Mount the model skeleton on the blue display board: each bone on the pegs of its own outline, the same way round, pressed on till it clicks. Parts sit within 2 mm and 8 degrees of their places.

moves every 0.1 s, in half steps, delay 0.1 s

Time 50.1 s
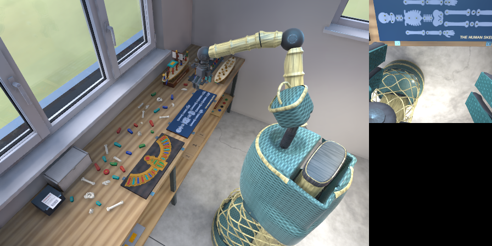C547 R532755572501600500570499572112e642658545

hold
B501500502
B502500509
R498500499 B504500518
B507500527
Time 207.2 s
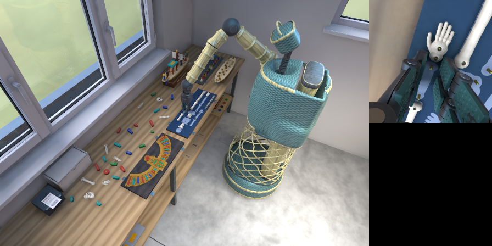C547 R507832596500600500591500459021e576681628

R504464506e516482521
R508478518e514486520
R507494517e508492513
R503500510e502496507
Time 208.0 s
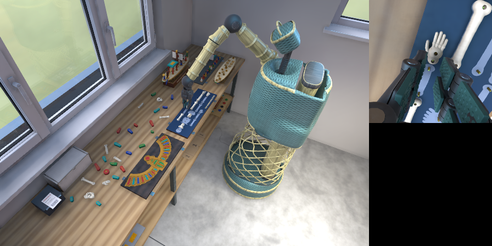C547 R508827599500600500591500459021e579678633

hold
hold
R500506500
R500518500
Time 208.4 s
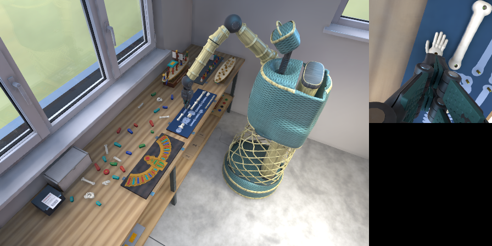C547 R508827599500600500591500459000e579678633

R500528500
R500534500
R502536501
R502546501
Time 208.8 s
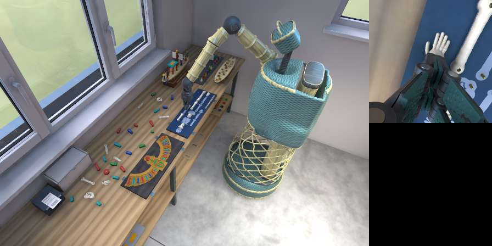C547 R508830599499600500591501459000e577680631

R502552501
hold
R502552501
hold
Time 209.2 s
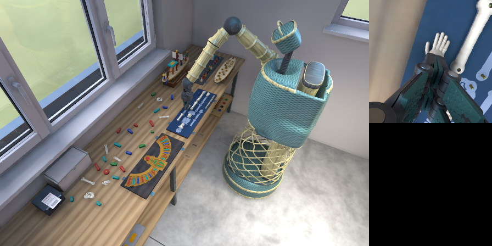C547 R508830599500600502591501459000e577680629

hold
R502518501501498498500e494510511
R503484503506498496500e505496521
R502458518508490494500e514484526
R504436536512478496540e524470523
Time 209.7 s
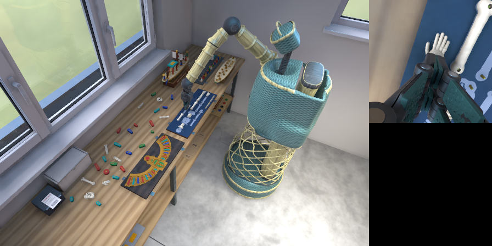C547 R508830599501600504591500460000e577680631

R505436557512470496540
R503446575510464497540
R503448586507462498539
R505446587509462499500e539472565
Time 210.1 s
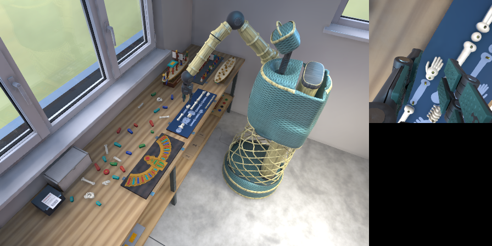C547 R508817611502599512598500480042e584673638

R506448585509462499500
R504450584509462499500
R503448586508462501500
R506448585510462501500e548476562
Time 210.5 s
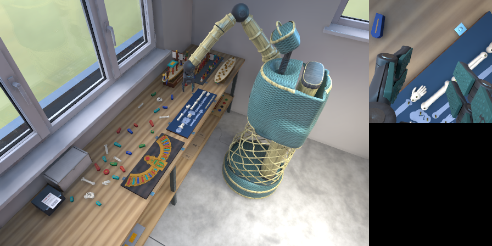C547 R510805629498598518600500509060e593667652

R505448587510462501500e551480565
R503448586508462503500e554482564
R504448584508462503500e557486567
R504448584508462503500e559490572
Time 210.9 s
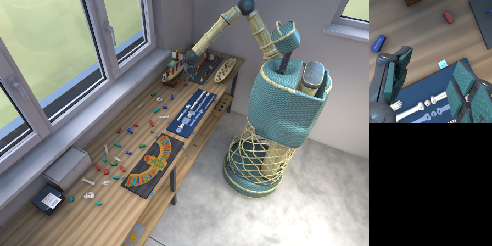C547 R511794648491597522593500537060e605662666

R503450586504462501500e560500581
R503448586502464501500e564506589
R504448584502464501500e565514591
R504448584502462501500
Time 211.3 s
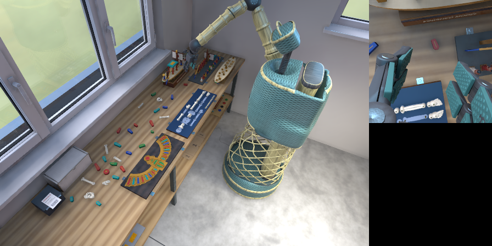C547 R512783667483596521578500562060e618662684

R504450584500462500500
R506450585500462500500e563532586
R505454587500462500500e558538582
R505462589502462501500e552542576
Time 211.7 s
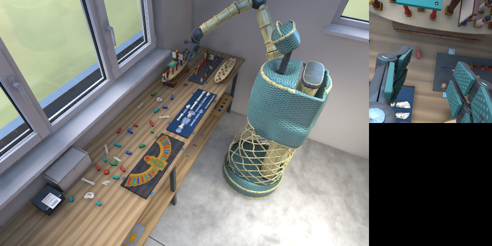C547 R513771685478596515557500582060e633667704

R503478592502462501500e546550574
R504492595500462500500e540556572
R505500599500462500500e536560566
R506506598502462501500e532560560
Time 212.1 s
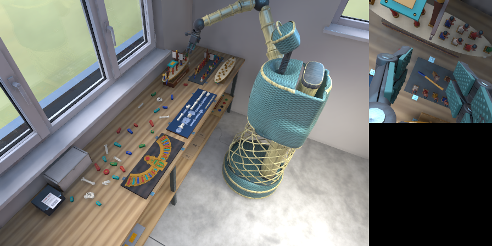C547 R514766705474596508531500595060e643678720

R505518593502462501500e525562556
R505530589502462501500e518564551
R503544586502462501500e513566547
R503548586500462500500e508566543
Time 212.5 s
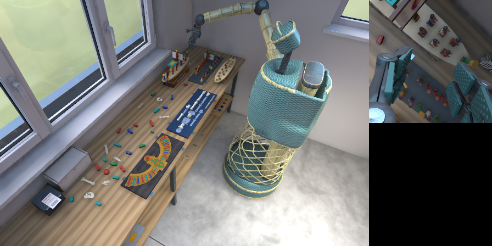C547 R515770726473596500503500600060e649692733

R505548587500462500500e506564538
R506546585502462501500e503562533
R504548584502462501500
R504548584502462501500
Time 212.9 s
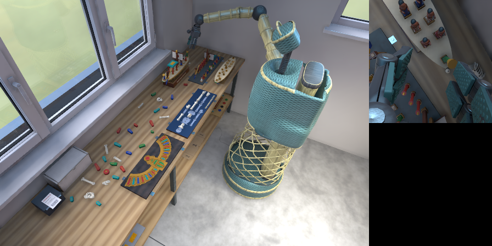C547 R517780745474596492474501597060e650706741

R504550584502462501500
R506552579502462501500
R505566559502462501500e481558517
R502582537502462501500
